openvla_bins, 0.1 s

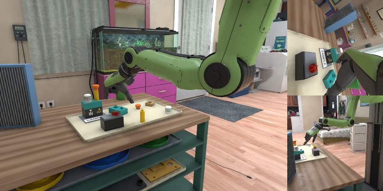R -104 13 735, 10 72 68, -95 -14 28, 69, tips 15 -12 123, 15 101 125, 6 44 74, -10 40 66. Base. Camera 302, -1 -97 -26

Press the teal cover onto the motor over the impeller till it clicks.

129 126 140 121 139 134 185 128 128 128 128 128 128 128 128 128 128 128 128 128 128 128
